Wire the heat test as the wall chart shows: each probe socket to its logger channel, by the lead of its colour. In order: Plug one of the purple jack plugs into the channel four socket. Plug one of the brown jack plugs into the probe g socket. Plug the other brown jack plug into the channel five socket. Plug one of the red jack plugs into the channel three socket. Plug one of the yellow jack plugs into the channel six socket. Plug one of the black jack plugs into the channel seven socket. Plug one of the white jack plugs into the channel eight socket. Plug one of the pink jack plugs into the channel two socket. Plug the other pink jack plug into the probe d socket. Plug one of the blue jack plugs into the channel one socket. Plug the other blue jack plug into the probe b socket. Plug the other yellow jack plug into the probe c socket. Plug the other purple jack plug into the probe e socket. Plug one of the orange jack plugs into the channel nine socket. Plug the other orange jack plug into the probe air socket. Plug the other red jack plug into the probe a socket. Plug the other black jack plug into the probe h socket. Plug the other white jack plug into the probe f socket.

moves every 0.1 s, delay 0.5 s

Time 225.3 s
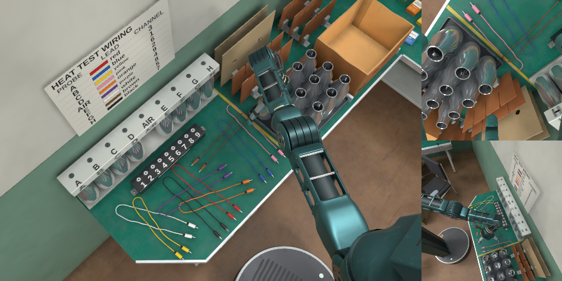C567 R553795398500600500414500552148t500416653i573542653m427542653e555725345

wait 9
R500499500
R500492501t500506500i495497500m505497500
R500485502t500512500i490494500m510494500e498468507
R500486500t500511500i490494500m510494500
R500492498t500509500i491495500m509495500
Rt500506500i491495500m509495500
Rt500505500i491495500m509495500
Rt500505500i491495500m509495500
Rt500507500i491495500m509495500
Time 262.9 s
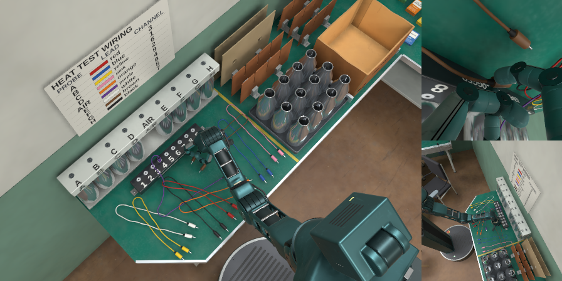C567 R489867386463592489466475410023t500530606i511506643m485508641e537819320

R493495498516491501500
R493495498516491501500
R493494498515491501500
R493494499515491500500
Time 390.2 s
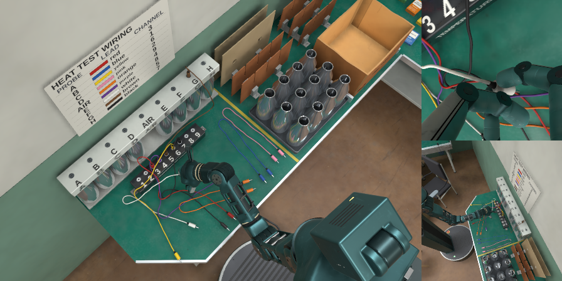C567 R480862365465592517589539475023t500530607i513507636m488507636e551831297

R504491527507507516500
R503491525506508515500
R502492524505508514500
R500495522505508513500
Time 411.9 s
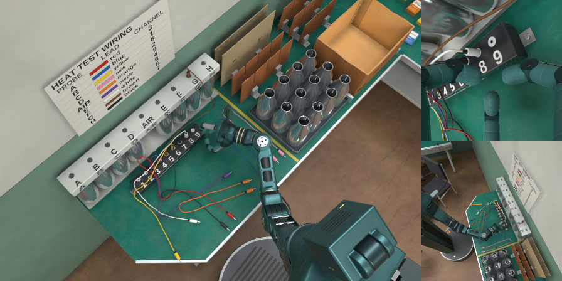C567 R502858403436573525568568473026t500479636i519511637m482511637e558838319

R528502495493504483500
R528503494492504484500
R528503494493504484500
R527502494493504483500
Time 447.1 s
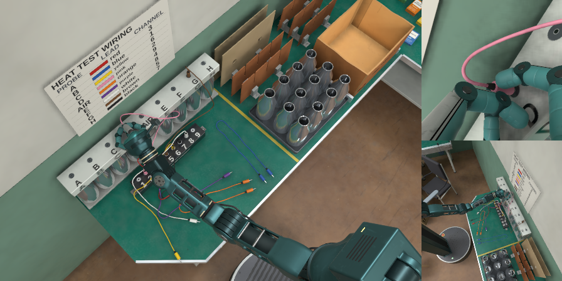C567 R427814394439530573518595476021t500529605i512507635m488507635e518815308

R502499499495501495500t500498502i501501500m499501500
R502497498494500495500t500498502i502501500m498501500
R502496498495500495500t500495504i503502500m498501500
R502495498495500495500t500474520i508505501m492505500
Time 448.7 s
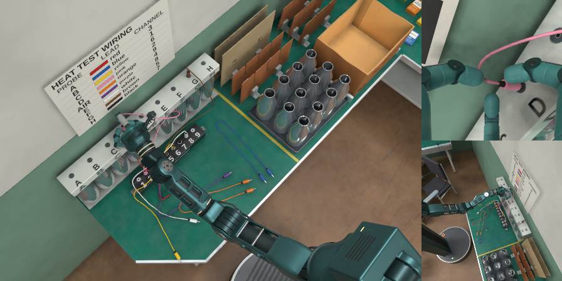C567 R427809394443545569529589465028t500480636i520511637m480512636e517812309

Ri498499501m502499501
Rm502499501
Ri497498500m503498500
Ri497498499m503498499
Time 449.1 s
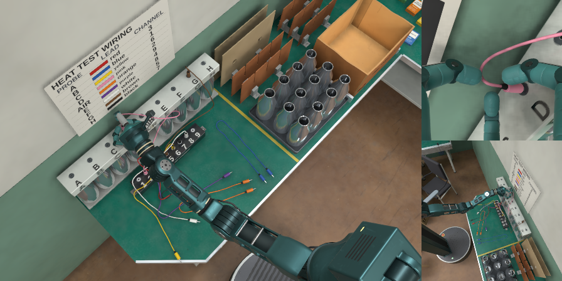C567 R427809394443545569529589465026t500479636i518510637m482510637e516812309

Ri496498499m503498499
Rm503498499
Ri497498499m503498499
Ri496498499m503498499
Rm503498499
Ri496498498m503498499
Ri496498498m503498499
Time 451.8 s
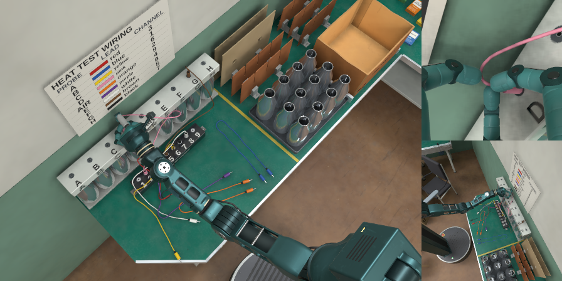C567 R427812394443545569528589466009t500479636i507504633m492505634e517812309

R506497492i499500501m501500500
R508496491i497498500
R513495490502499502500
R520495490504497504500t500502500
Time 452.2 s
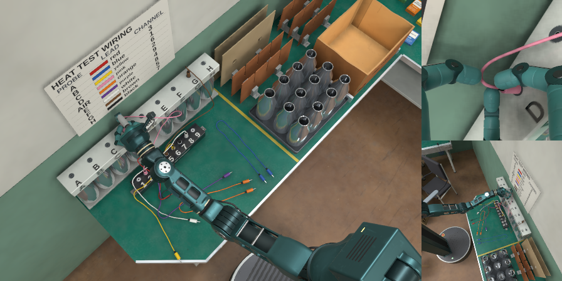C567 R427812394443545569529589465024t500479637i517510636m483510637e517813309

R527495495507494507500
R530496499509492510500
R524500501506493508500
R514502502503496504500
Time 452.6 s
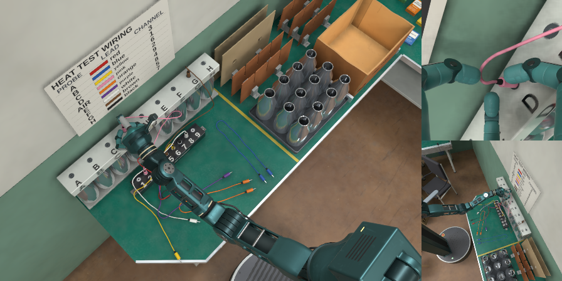C567 R430810391443545569529589466029t500477636i519511637m481511637e520818306

R509501502502498502500t500499500
R509501502502498502500
R509502501501497502500
R510504502500497501500
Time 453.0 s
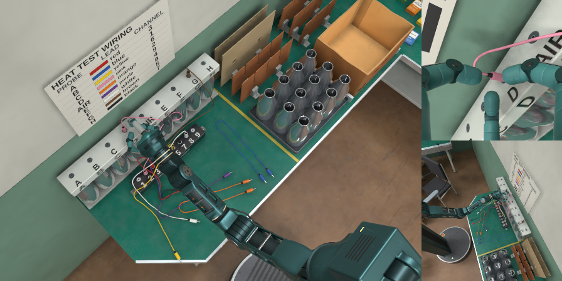C567 R441809389433531567521595477027t500479636i519511637m481511637e532828304

R510504502500497501500
R509502501501497501500
R509502501501497501500
R512504502501497502500
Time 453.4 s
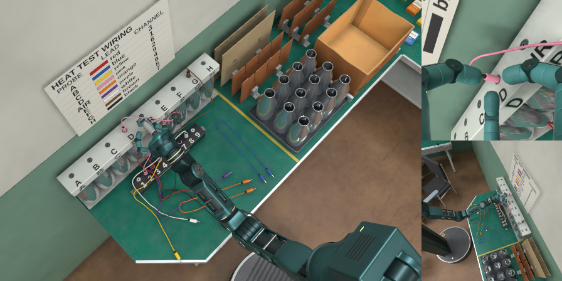C567 R445809389429526565518597481027t500479636i519511637m481511637e535830304

R526511506501495502500
R539519509500492502500
R544526510498492500500
R543529509496492497500
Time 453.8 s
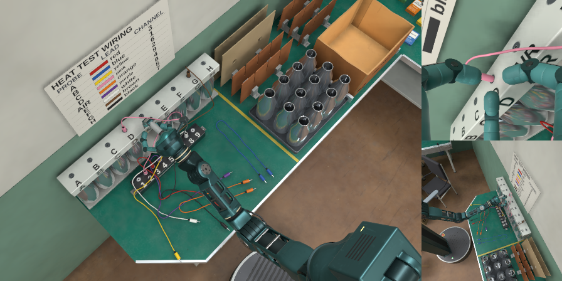C567 R449811390425524562517597483027t500478636i519511637m481511637e539832304

R540530507493493493500
R539531507491494491500
R538531506490495489500
R536529504490496487500
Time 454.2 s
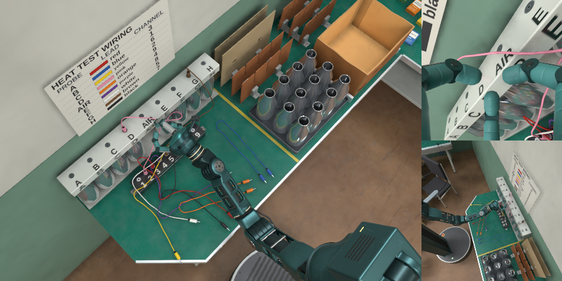C567 R465818393419522554516597484027t500478636i519511637m481511637e549836304

R533525503489497486500
R530522502489498485500
R529520501489500485500
R528517500489501486500
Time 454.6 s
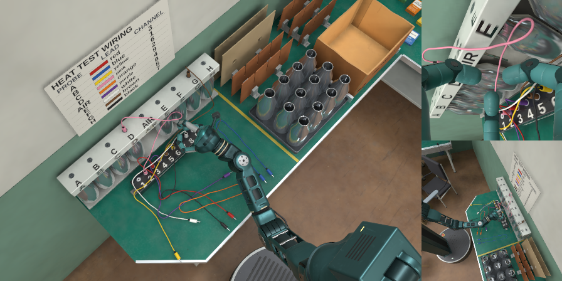C567 R480831395418536544528593476027t500478636i519511637m481511637e558838306

R528515499489501486500
R527513498489501485500
R526512497489501485500
R526511496489502485500
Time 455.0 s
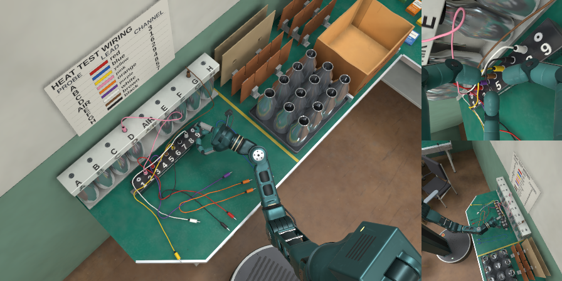C567 R495842396426559533548580464027t500478636i519511637m481511637e562837308

R525510495490503485500
R525509494490503485500
R525509493489502486500
R525508493490502486500
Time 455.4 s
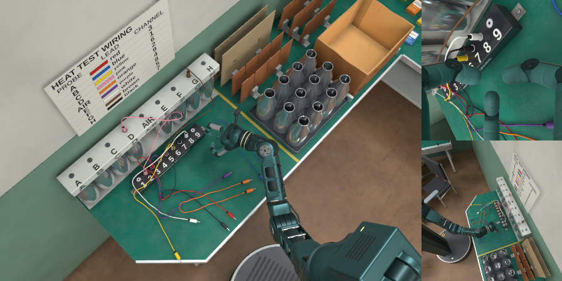C567 R508849395442578523562561451027t500478636i519511637m481511637e564835312

R524508492490503485500
R524507491489503485500
R523507490489503486500
R523508490490503486500
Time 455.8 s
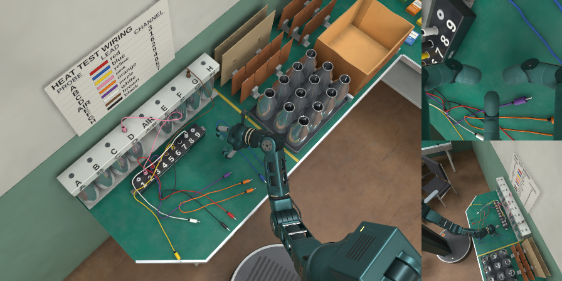C567 R521855392464593509572534439027t500478636i519511637m481511637e565833315

R523508490490503485500
R522508490489503485500
R522508490489503486500
R522508489490503486500
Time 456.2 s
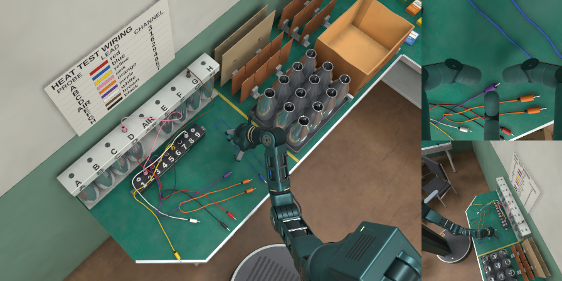C567 R531858388482598497573511433027t500478636i519511637m481511637e564830319

R522508489490503485500
R522508489490504485500
R521509489491504486500
R520509489491503487500
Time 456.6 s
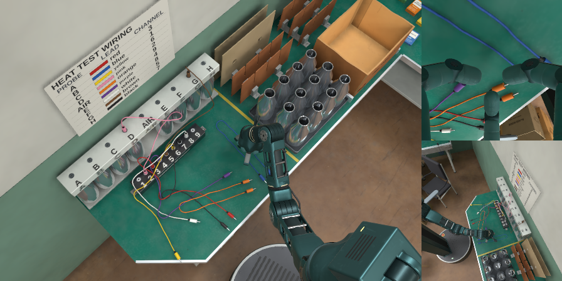C567 R542862383503598481570484430027t500478636i519511637m481511637e563828322

R516507491493502490500
R511505494496502493500
R506503497498501497500
hold
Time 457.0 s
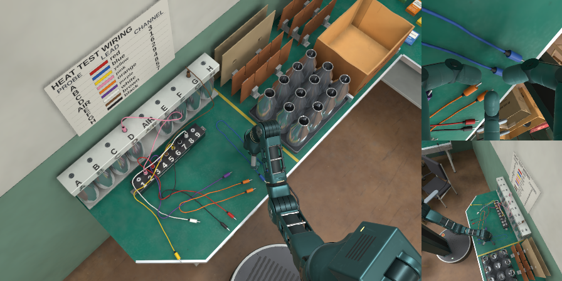C567 R553865378522591466559459430027t500478636i519511637m481511637e562826324

hold
hold
Rt500507508
Rt500509507
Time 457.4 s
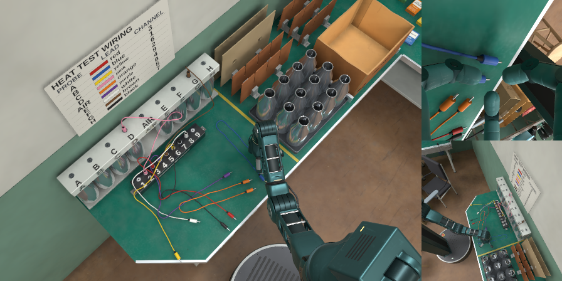C567 R559868374533584457550446433027t500478636i519511637m481511637e562826324

Rt500516497
Rt500521489
Rt500521488
Rt500519486
Rt500517484
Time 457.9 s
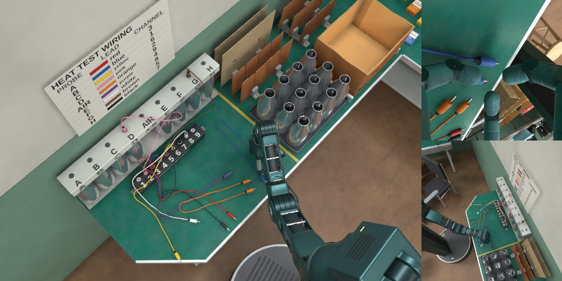C567 R559868374533584456551446433025t500482641i519511637m481511637e562826324

Rt500516483
Rt500514485
Rt500511488
hold
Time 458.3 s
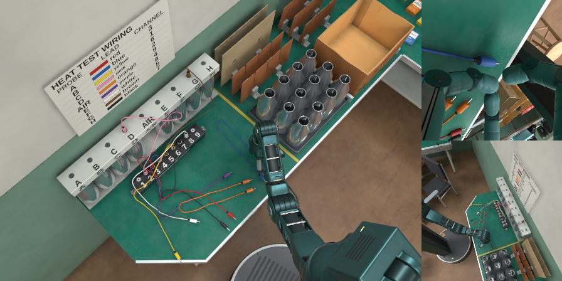C567 R559868374532584457551446433016t500505632i519511637m481511637e562826324

hold
R500507500
R499514501500499499500
R499518501
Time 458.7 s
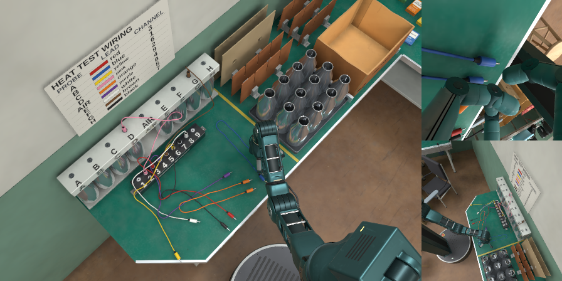C567 R559868374532584457551446433029t500525612i519511637m481511637e562826324

R500519500
R500517500
R500513500500499500500
R500507500t500499499
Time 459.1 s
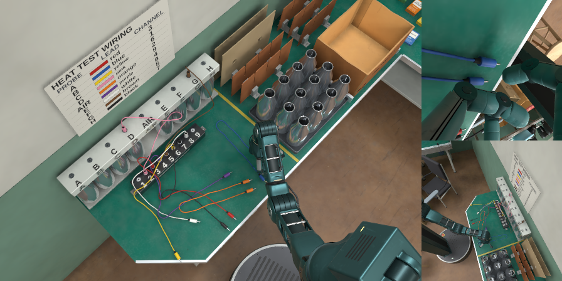C567 R559870374533584457551446433033t500530606i519511637m481511637e562826324

hold
hold
Ri493496502m507496502
Rt500501501
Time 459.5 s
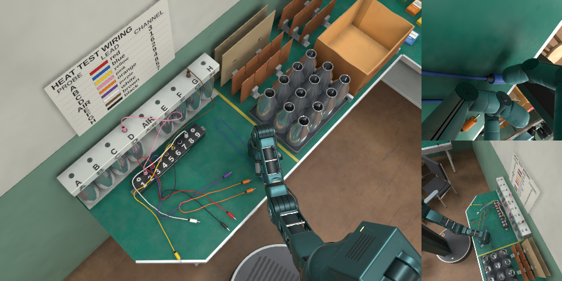C567 R559878374534583457551445434032t500530606i519511637m481511637e561827323

Ri488493493m507496502
Ri488493490m507496502
Rm513493490
Rt500499498
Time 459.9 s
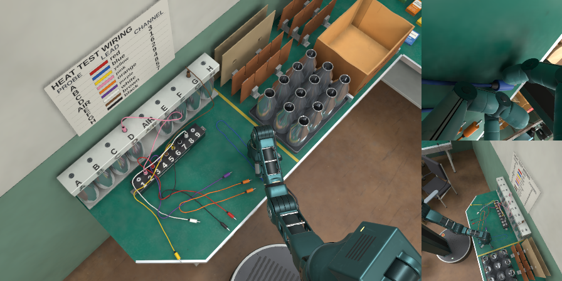C567 R559879374534584457551445434032t500529605i519511637m482511637e562827323

Ri492495494
hold
hold
R500493500i492496495
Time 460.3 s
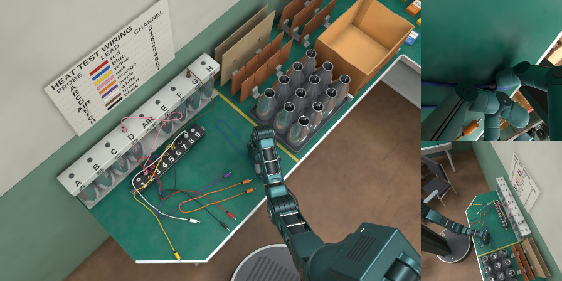C567 R559878374534584457552445434024t500530606i512507636m485508640e561826323

R500484500
R500480501t500501501m514492489
R500482500t500501502
R500489500
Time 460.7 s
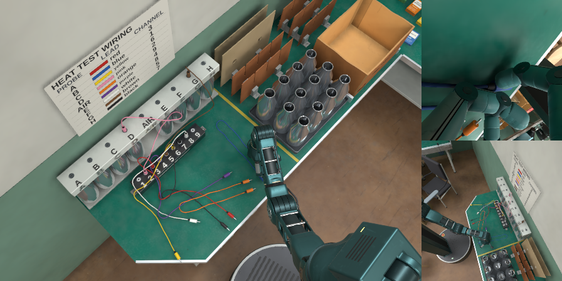C567 R559879374534584457552445434023t500529604i512507635m485508639e562827323

hold
hold
R500500500
R499499500501500501500
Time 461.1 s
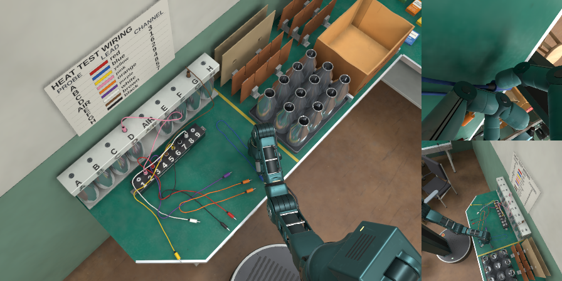C567 R559871374534584457552445434024t500530606i512507635m485508639e561826324

R494495500502499503500
R487492499504499506500
R477491498506498510500
R471493498508497514500
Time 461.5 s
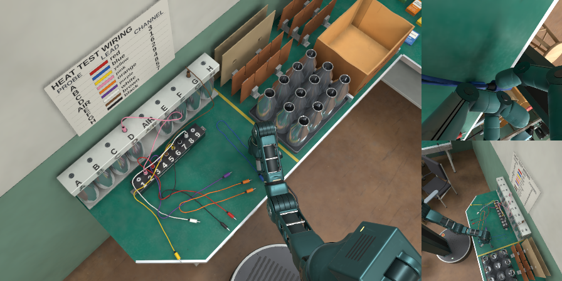C567 R559870374534584457551445434024t500530606i512507635m485508639e561826324

R469494497510496515500
R469495496510496515500
R469496495510496515500
R469497494509497516500
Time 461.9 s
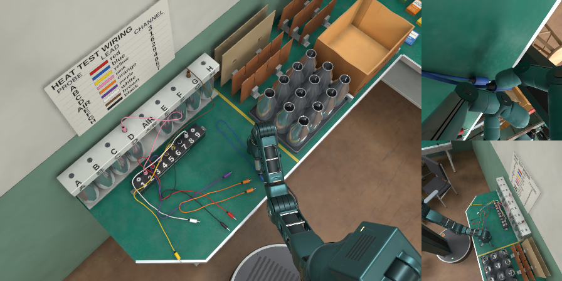C567 R553868374527589463557454432024t500530606i512507635m486508639e561828322

R469498492509497516500
R469498492509496516500
R469498491509496516500
R469498490509496516500
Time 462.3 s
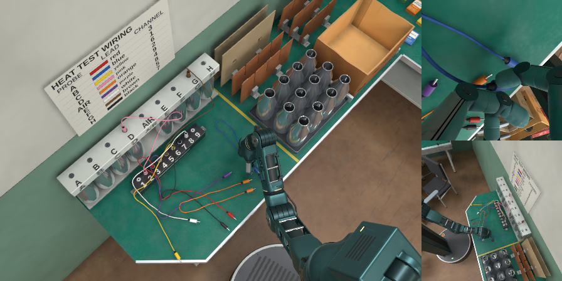C567 R540866373510597477568476431024t500530606i512507635m486508639e561833315

R469497489508496516500
R468496488508496516500
R468496487509497516500
R467495486509497516500
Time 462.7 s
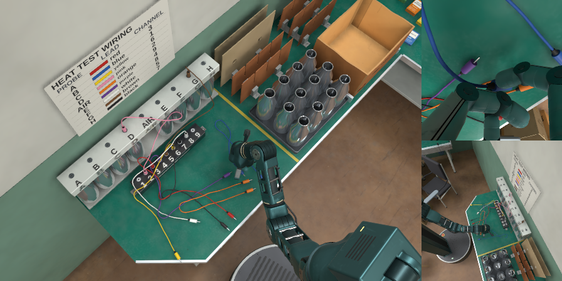C567 R526865371487599491575503433024t500530606i512507635m486508639e562838306

R465493485509497516500
R465492485510498516500
R464491484510498516500
R462489482511499516500
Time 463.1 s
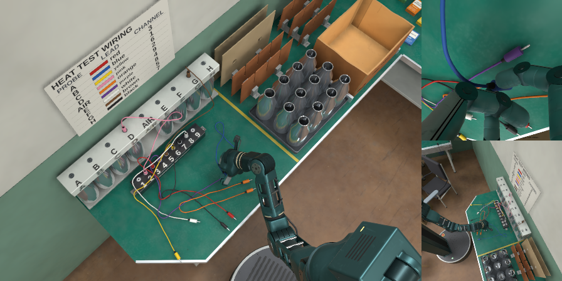C567 R511863366464593502574530440024t500530606i512507635m486508639e563843296

R461487481511500516500
R460486480511501515500
R459487480512503514500
R458487480512505514500
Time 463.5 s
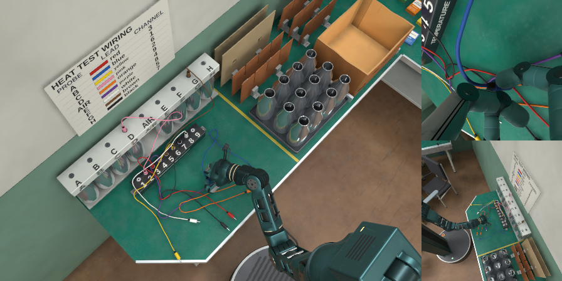C567 R495859360443581513566555449024t500530606i512507635m486508639e564846285

R460488483511507512500
R463491487510508509500
R470494492508508507500
R476495496506508505500
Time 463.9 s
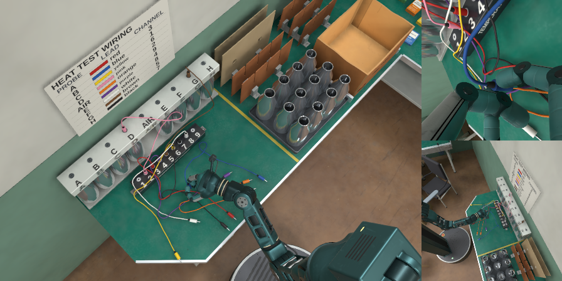C567 R477853352427563526551576460024t500530606i513507636m486508639e565847277

R479497499504508504500
R478499502504510503500
R475503508504514502500
R474505513503517500500
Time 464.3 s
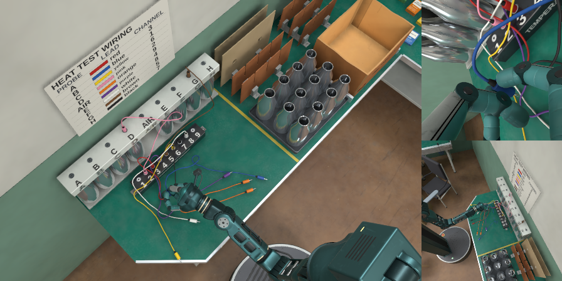C567 R460849345422546543535588469022t500530607i513507636m489506636e562847275

R476507517501519498500
R480509519500516498500
R484511520499512498500
R487511519498507498500
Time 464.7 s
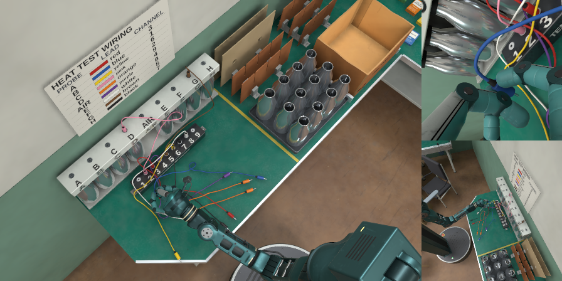C567 R450848346427538557526592471022t500530606i513507636m489506636e552845278

R489510516
R491508514
R494506511
R495505508
